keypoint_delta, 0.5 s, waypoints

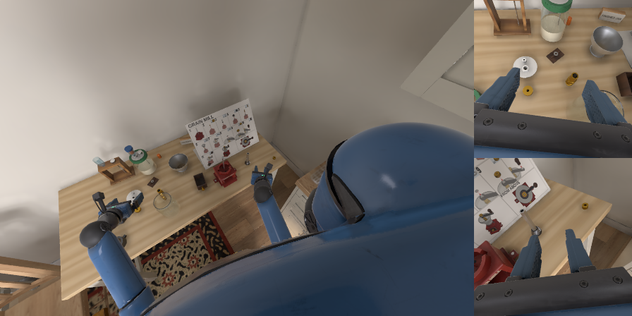R 115 744 443, 8 53 85, 99 7 -13, 38. L -477 685 261, -20 65 73, 97 1 25, 94. Base. Camera 893, -1 82 57, 100 1 0

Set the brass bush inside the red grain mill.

R498493488497497501497498502 L496497486500498503500500502 B506431365
